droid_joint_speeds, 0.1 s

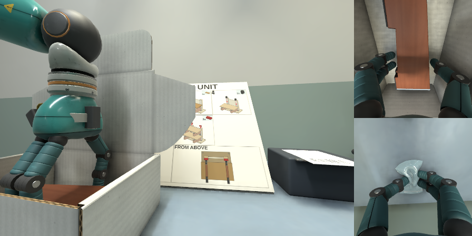R joints 105 64 -78 38 99 -87 -89, 648 -464 18, 0 2 -100, 7 100 2, 15, tips 0 -16 143, 12 16 145, -12 17 145. L joints 130 83 -101 138 -82 72 73, 366 202 37, 0 0 -100, 100 -10 0, 73, tips 0 45 145, 12 -44 146, -12 -44 146. Torso joints 374. Base. Camera 182 15 151, 99 17 1, 17 -99 0

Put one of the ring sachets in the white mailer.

[0.09, 0.03, 0.02, 0.01, -0.03, -0.11, 0.01, 0.93, 0.000, 0.000, 0.000, 0.000, -0.009, -0.004, 0.000, -0.009, -0.003, 0.00, 0.00, 0.00, 0.00, 0.00, 0.00, 0.00, 0.42, 0.000, 0.000, 0.000, 0.000, 0.000, 0.000, 0.000, 0.000, 0.000, 0.000, 0.000, 0.000, 0.00]
